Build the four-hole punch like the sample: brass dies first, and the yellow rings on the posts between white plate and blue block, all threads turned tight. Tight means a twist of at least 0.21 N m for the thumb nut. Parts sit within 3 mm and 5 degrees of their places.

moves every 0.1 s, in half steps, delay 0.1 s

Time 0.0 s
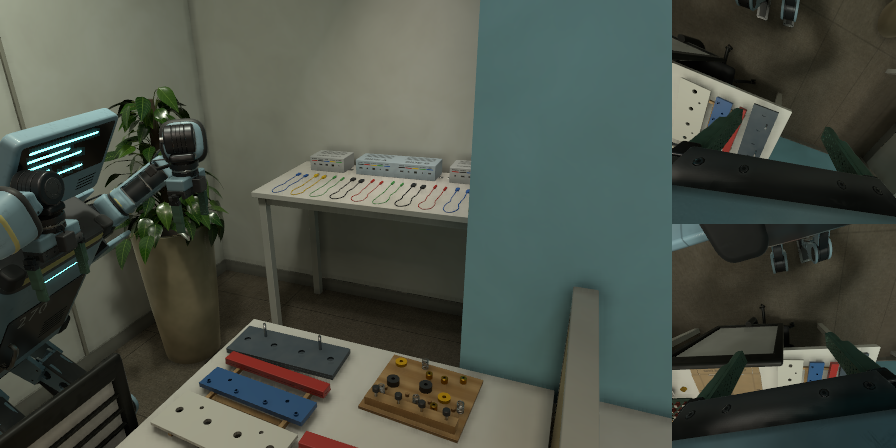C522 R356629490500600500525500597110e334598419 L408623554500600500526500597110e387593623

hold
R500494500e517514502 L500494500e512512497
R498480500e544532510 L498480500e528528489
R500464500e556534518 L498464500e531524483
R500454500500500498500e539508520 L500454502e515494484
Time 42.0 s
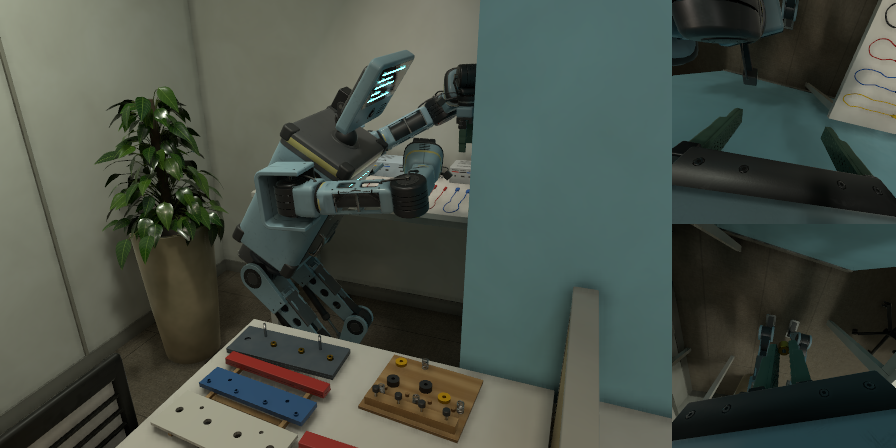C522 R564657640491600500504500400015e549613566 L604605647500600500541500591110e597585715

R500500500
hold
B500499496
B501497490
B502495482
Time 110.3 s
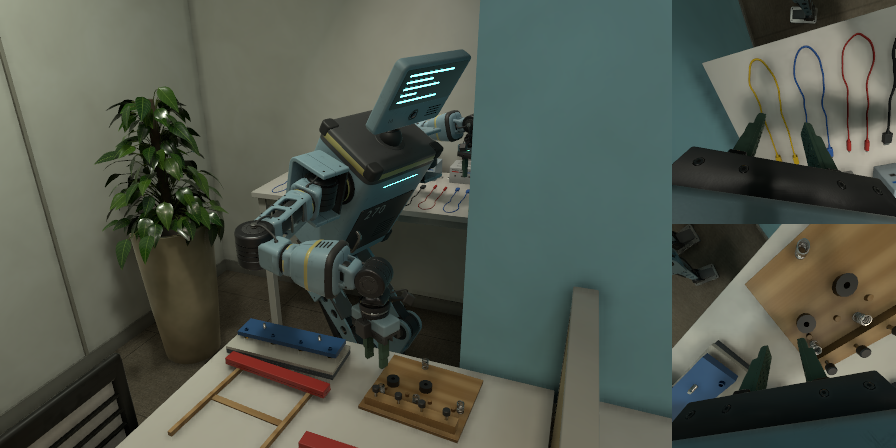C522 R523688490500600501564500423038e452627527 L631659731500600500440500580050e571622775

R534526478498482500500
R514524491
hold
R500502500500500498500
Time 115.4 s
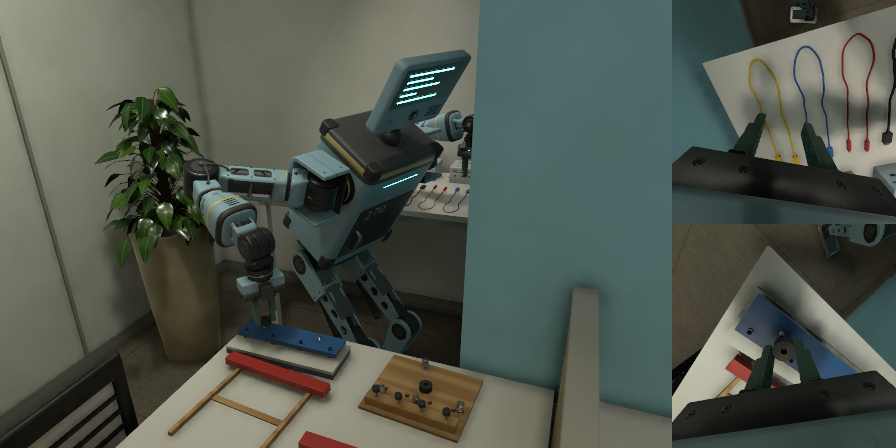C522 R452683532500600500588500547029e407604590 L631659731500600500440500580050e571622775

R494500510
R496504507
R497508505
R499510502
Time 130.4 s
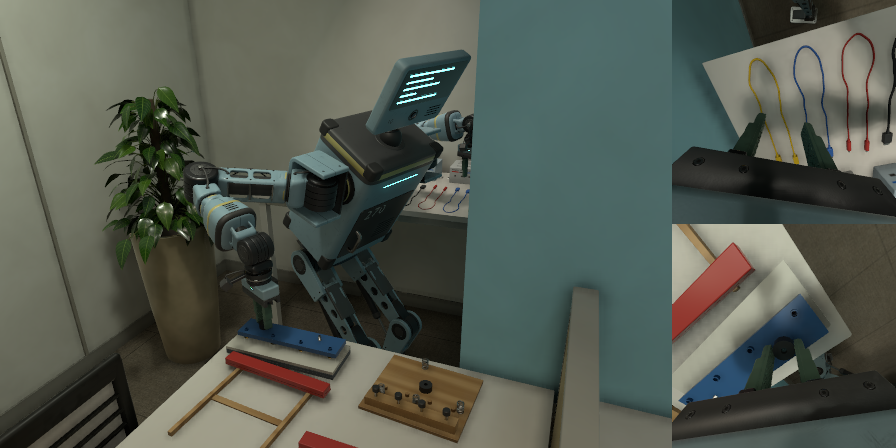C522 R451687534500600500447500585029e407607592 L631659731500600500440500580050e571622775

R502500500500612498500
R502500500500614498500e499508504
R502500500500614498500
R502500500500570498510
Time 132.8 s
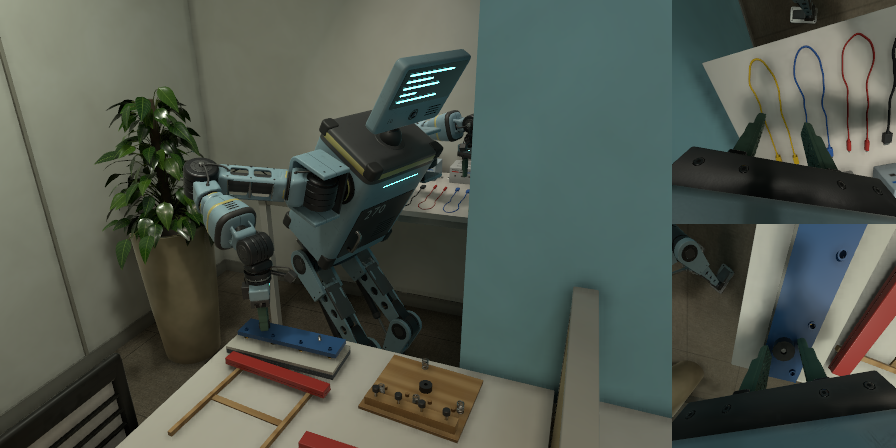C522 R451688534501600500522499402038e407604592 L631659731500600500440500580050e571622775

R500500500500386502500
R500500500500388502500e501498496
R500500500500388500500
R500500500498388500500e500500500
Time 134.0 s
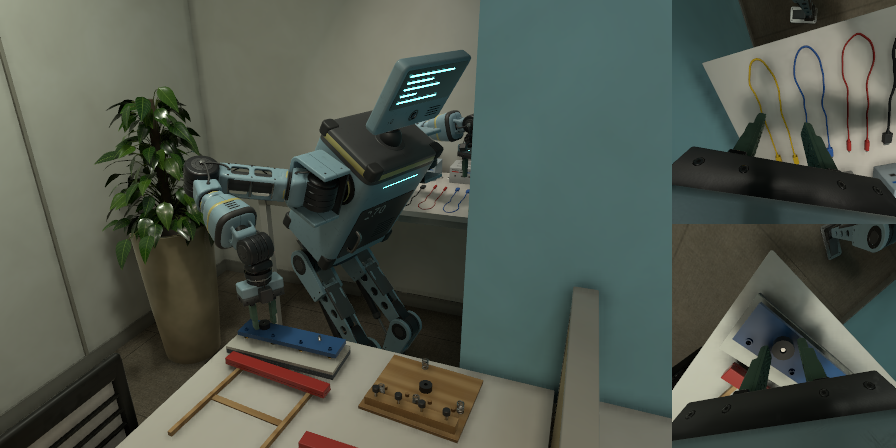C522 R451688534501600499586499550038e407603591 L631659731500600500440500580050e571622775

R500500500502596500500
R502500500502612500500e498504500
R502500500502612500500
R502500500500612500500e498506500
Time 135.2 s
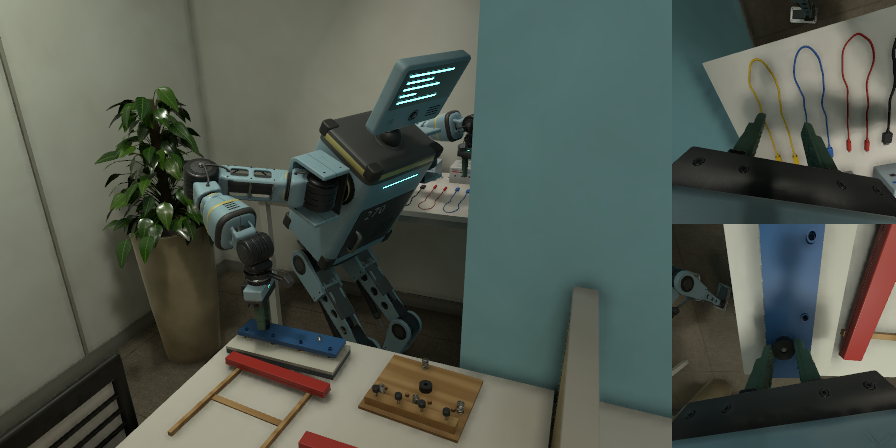C522 R450688534500600500482500402029e407605592 L631659731500600500440500580050e571622775

R504500499501614498500
R503500497501614498500e498508499
R503500497501612498500
R501500498500612498500e499508502
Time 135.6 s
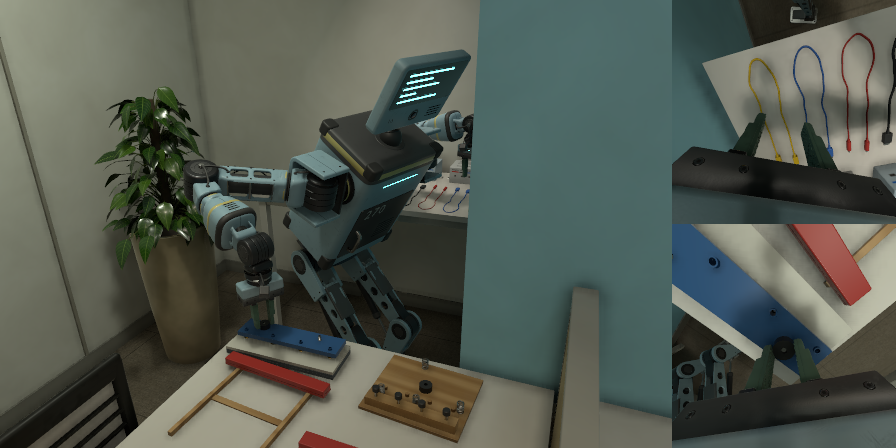C522 R450688534500600500409500459029e407605592 L631659731500600500440500580050e571622775

R501500498500612498500
R501500498500614498500e499508502
R501500498500614498500
R501500498500612498500e499508502
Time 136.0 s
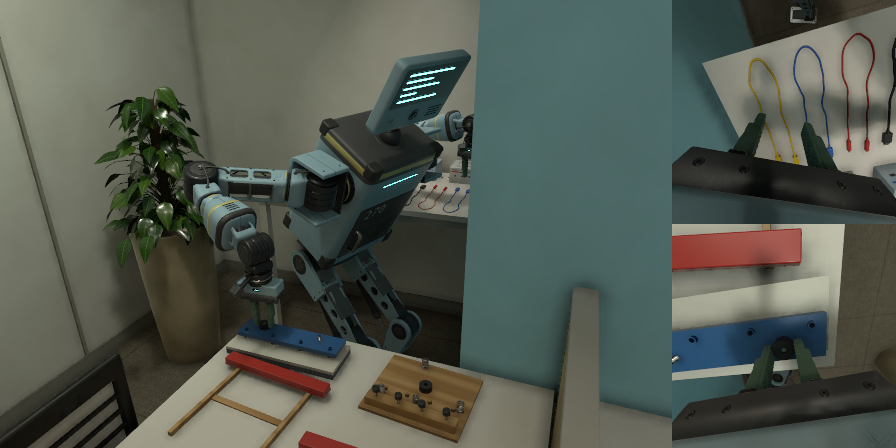C522 R451688534500600500409500542029e407606592 L631659731500600500440500580050e571622775

R501500498500612498500
R501500498500614498500e497508507
R501500498500614498500
R500500498500612498500e497508507
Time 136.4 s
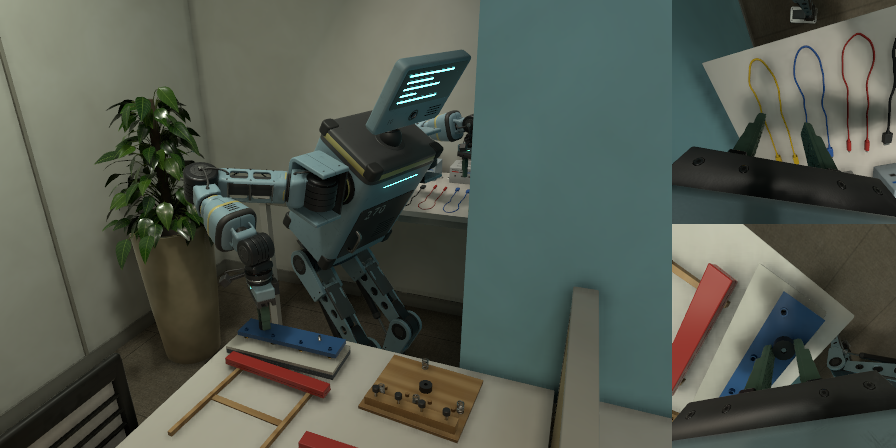C522 R451688534500600500472500596029e406607592 L631659731500600500440500580050e571622775

R500500498500612498500
R500500500500610498510e499508504
R500500500500546500509
R500500500500456500500e500500500
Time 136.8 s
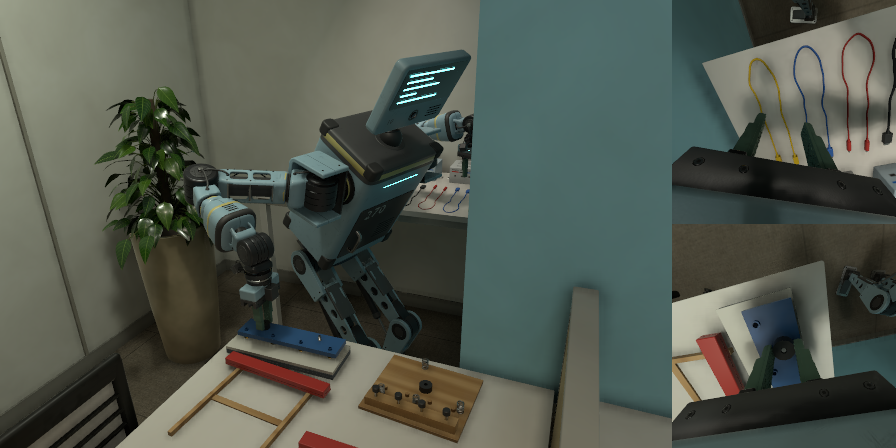C522 R451688534501600500547500588036e406608593 L631659731500600500440500580050e571622775

R500500500500404500500
R500500500498392500500e500496502
R500500500498390500500
R500500500500390500500e500498498
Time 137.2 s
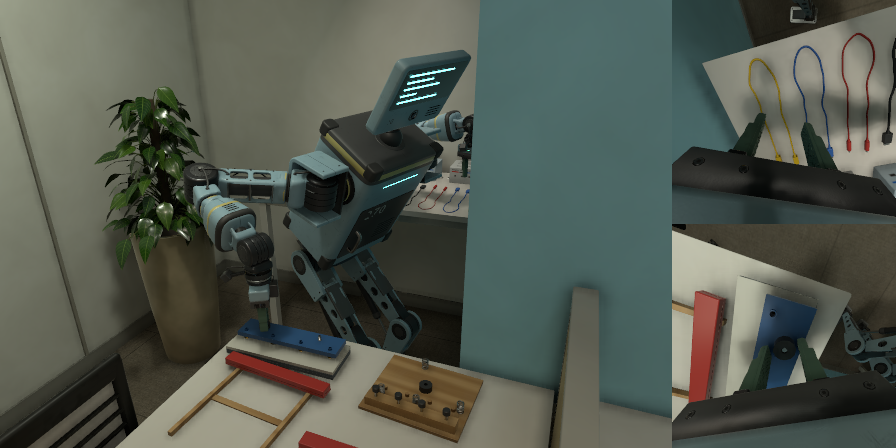C522 R451688534501600500481501598038e406608593 L631659731500600500440500580050e571622775

R500500500500392500500
R500502500498392500500e500498500
R500500500498390500500
R500500500498390500500e500498502
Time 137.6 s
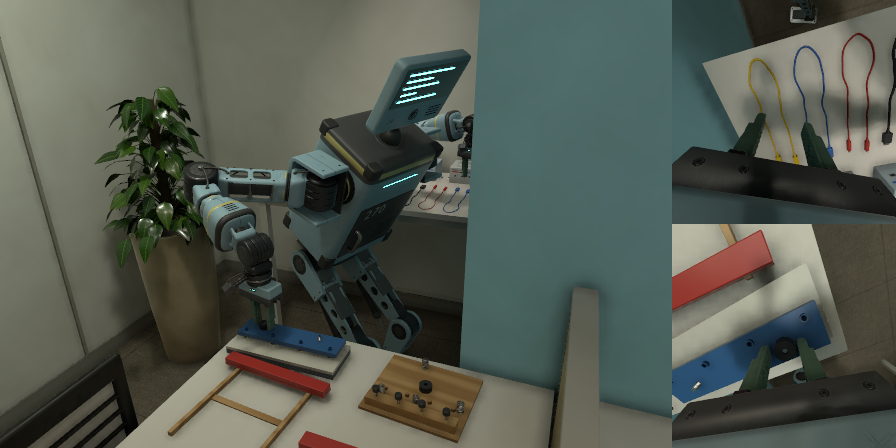C522 R451688534501600500415501552038e406607592 L631659731500600500440500580050e571622775

R500500500498390500500
R500500500500390500500e500498500
R500500500500392500500
R500500500498392500500e500498500
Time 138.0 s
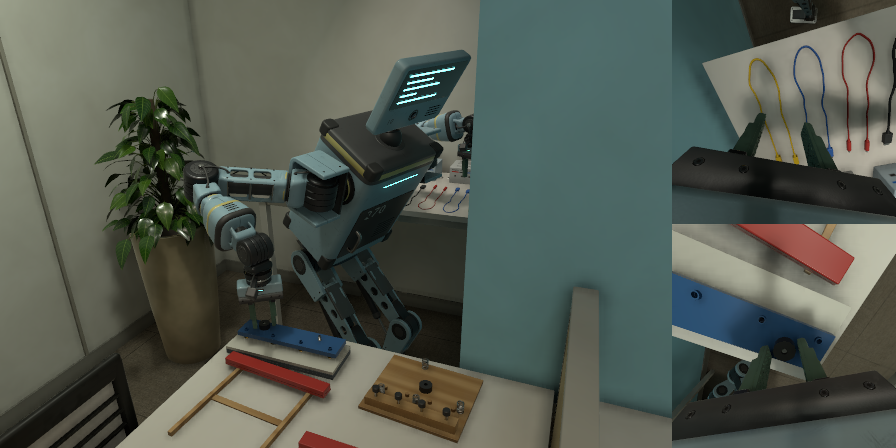C522 R451688534501600500404501472038e407606592 L631659731500600500440500580050e571622775

R500500500498390500500
R500500500498390500500e500498502
R500500500498392500500
R500498500500392500500e500498500
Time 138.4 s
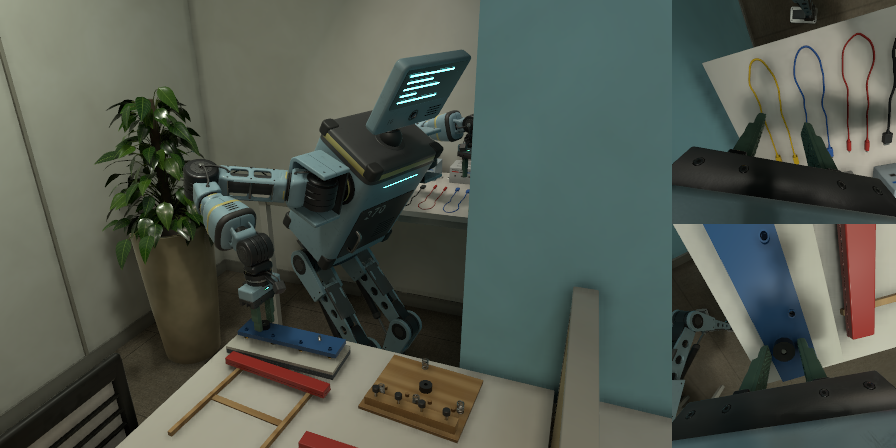C522 R451688534501600499456500410038e407605592 L631659731500600500440500580050e571622775

R500500500500390502500
R500500500498390500500e501498498
R500500500498390500500e500500500
R500500500498392500500
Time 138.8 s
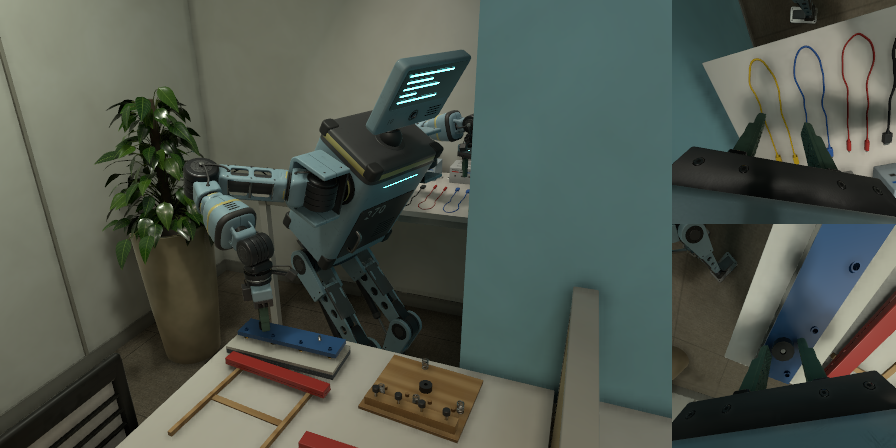C522 R451688534501600499537499407038e407604592 L631659731500600500440500580050e571622775

R500500500500392500500e501498498
R500500500500392502500
R500500500498422500500e500500502
R500500500500468500500
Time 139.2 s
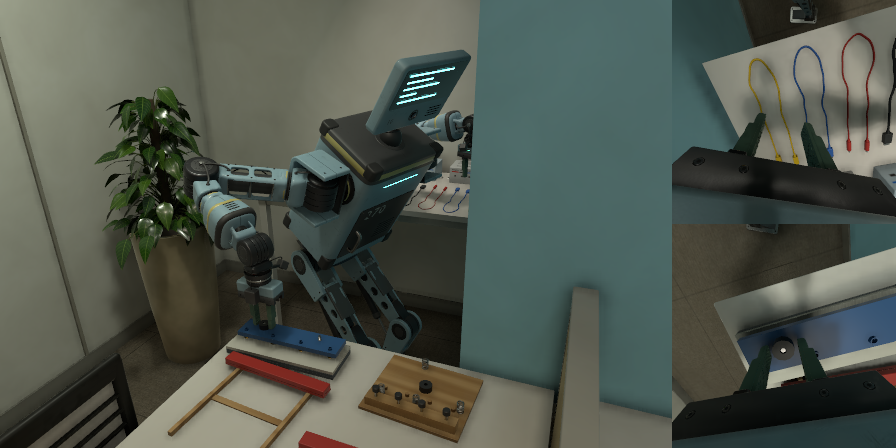C522 R451688534501600500592499461038e407603591 L631659731500600500440500580050e571622775

R500500500500494500500
hold
R500500500500502500479
R500500500500534500500
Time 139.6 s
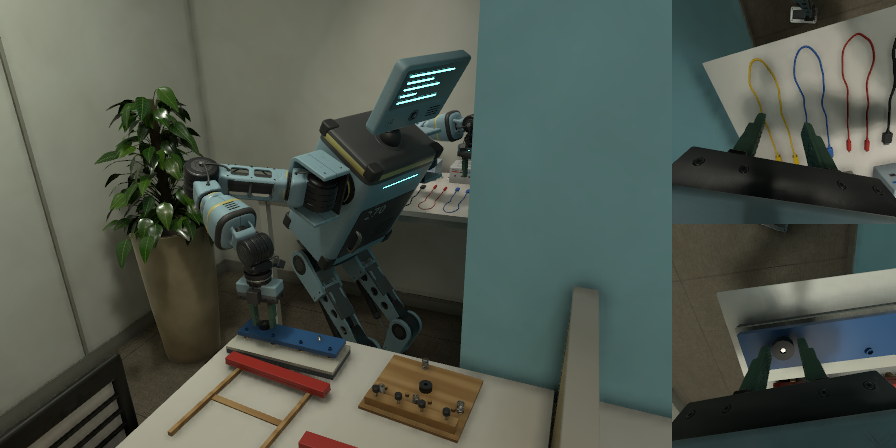C522 R451688534501600500595499467038e407603591 L631659731500600500440500580050e571622775

R500500500502578500500e498504500
R502500500502602500500
R502500500500608500500e498506500
R502500500500608500500
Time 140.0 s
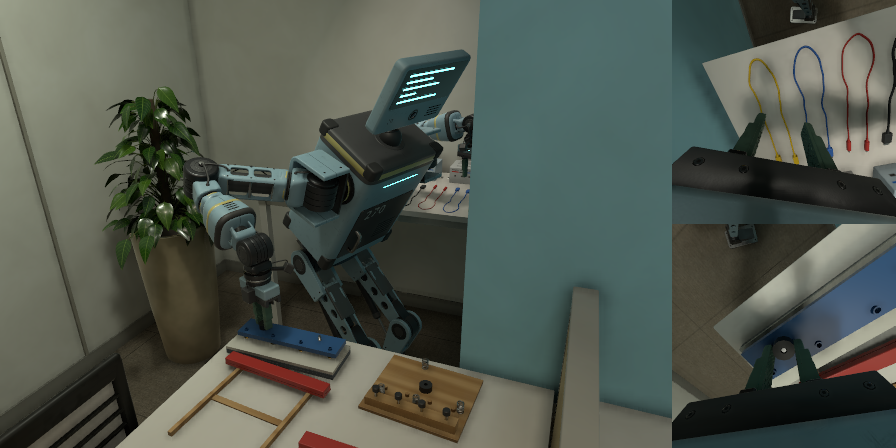C522 R450688534500600500561500421028e407604591 L631659731500600500440500580050e571622775

R502500500501610498500e499506502
R502500500501610498500
R504500499501610498500e500506500
R504500499502610500500
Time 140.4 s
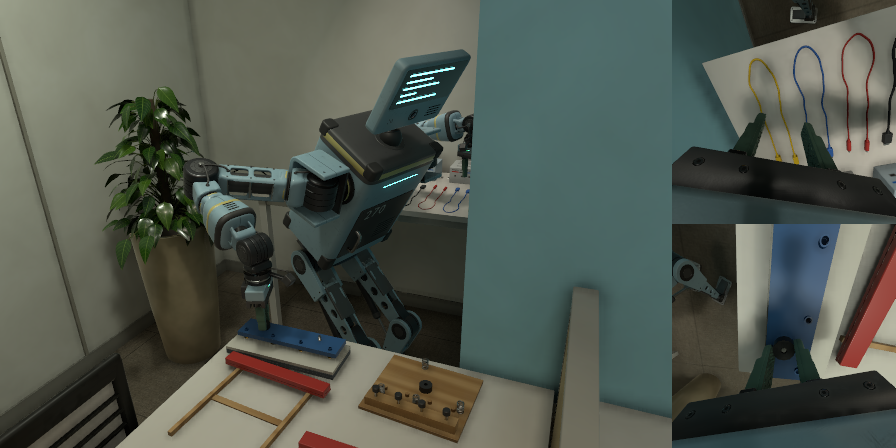C522 R450688534501600500483500402028e407604592 L631659731500600500440500580050e571622775

R504500499502608500500e498508500
R504500499500608498500
R503500497500608498500e498508500
R501500498500592498500
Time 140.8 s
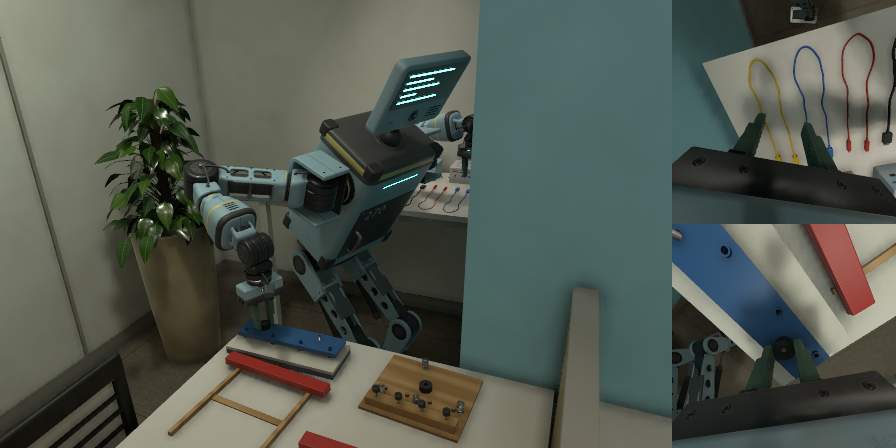C522 R450688534500600500416500446028e407605592 L631659731500600500440500580050e571622775

R501500498500568498500
R501500498500554498500e499506502
R501500498500552498500
R501500498500552498500
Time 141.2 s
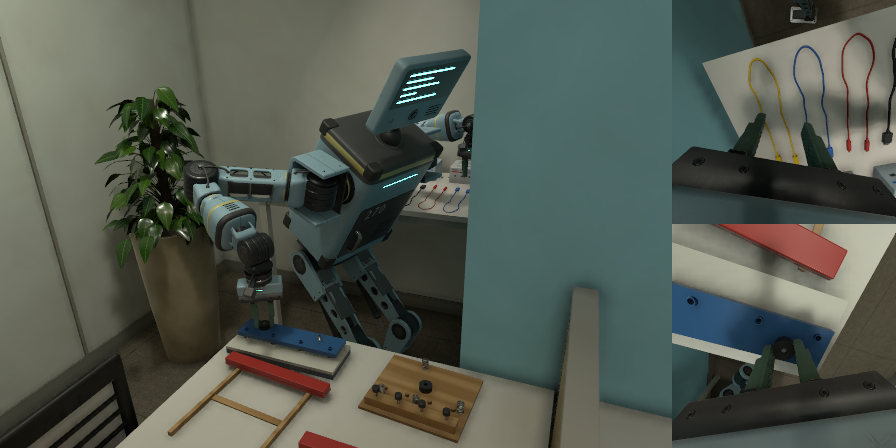C522 R451688534500600500400500494028e407606592 L631659731500600500440500580050e571622775

R501500498500552498500
R500500500500496500500e500500500
hold
hold
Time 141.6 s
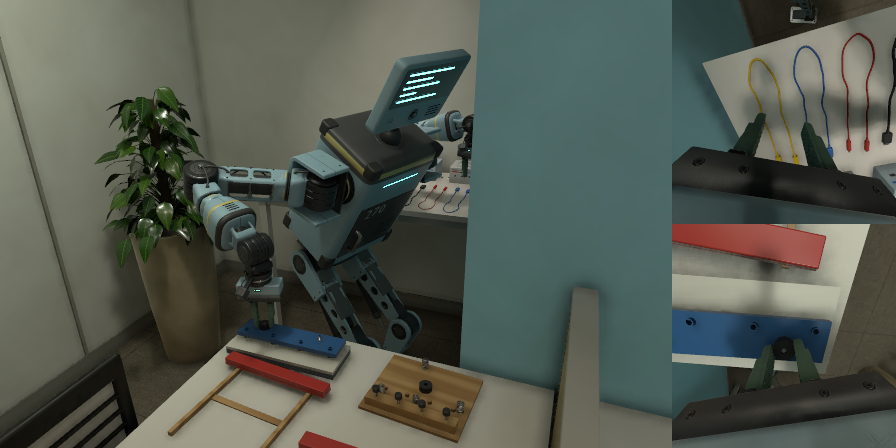C522 R451688534500600500400500507028e407606592 L631659731500600500440500580050e571622775

hold
hold
R500500500500512500500
R500500500500524500500
R500500500500522500500
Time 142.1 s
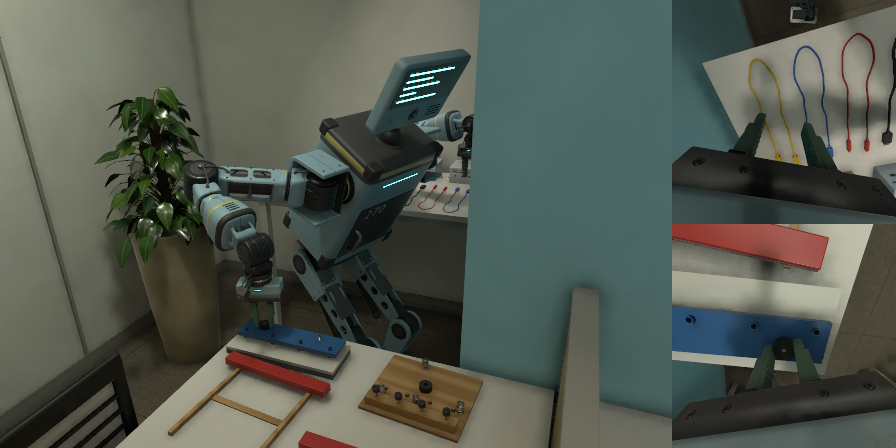C522 R451688534500600500401500511027e407606592 L631659731500600500440500580050e571622775

hold
hold
R500500500500506500511
hold
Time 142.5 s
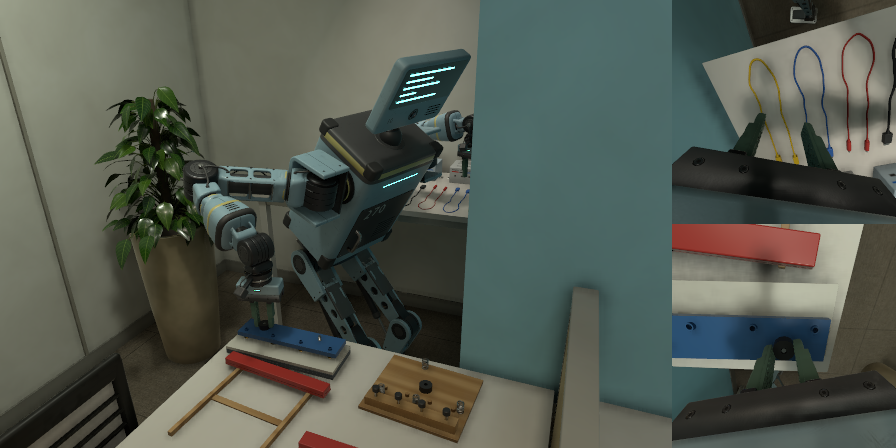C522 R451688534500600500401500516030e407605592 L631659731500600500440500580050e571622775

hold
hold
R500496500
R500478500
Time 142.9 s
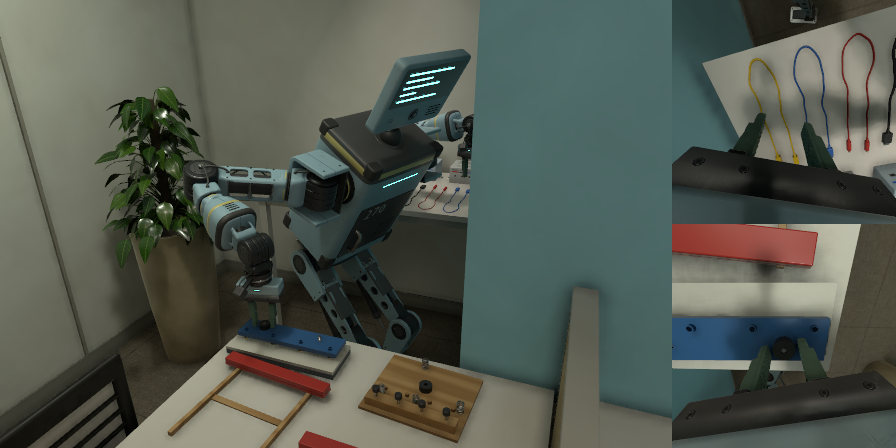C522 R451688534500600500402500518038e407605592 L631659731500600500440500580050e571622775

R505462497500496500500e500498508
R531472483500480500500e502506475
R560490467500462500500e511512432
R578500455500450500500e519516407
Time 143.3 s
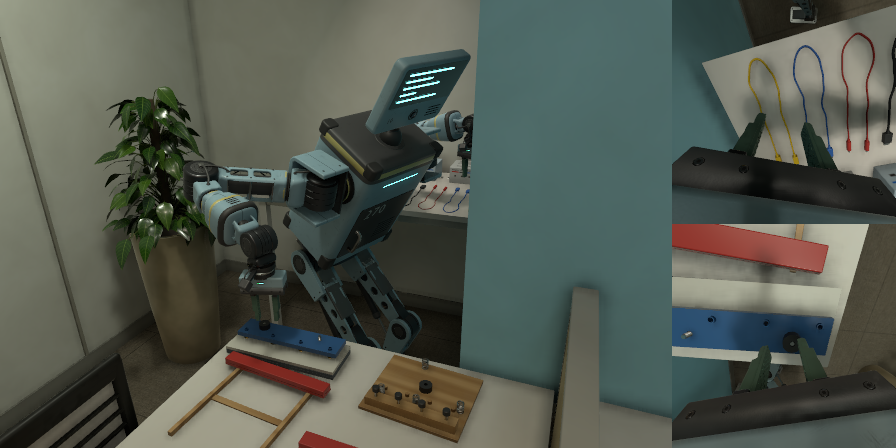C522 R455682531500600500400500508038e407605591 L631659731500600500440500580050e571622775

R585502451500446500500e524524402
R588500453500446500500e536528397
R588500453500446500500e541526402
R589500450500444500500e550526404
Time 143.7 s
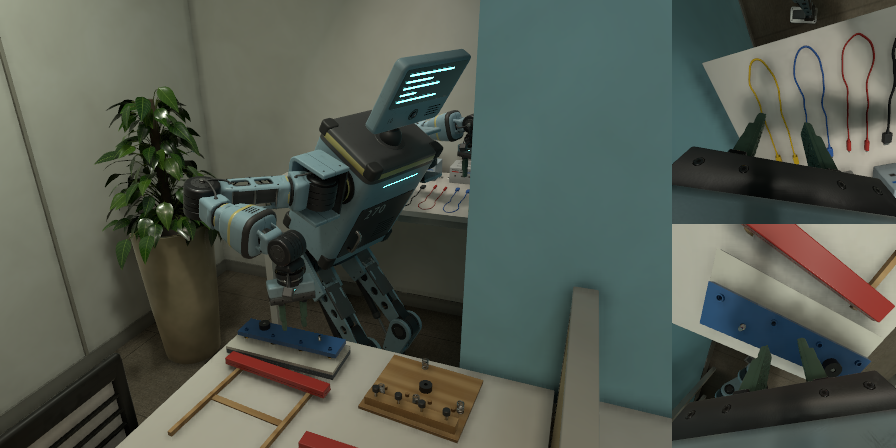C522 R474682521500600500405500468038e412610569 L631659731500600500440500580050e571622775

R587502451500444500500e557530409
R588504453500444500500
R588506453498446500500
R588510453498446500500
